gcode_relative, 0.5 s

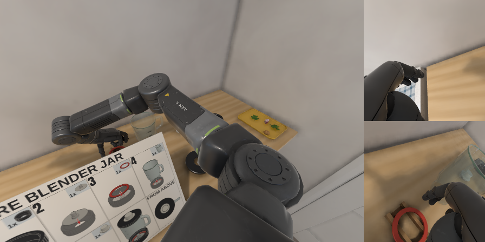R 521 -204 57, 0 0 -100, -1 -100 0, 92, tips 15 -7 124, 24 101 126, 7 100 126, -10 40 66, -22 39 60. L 564 98 250, 0 0 -100, -100 -1 0, 96, tips 15 12 123, 21 -106 124, 4 -106 125, -13 -107 122, -28 -104 102. Base. Head -54 41. Camera 48 -68 553, 44 -61 -66, -80 -59 1

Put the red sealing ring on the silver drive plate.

T1 G91 G1 X-0.1 Y-0.2 Z-28.7 A0.0 B0.0 C0.0 S92.3
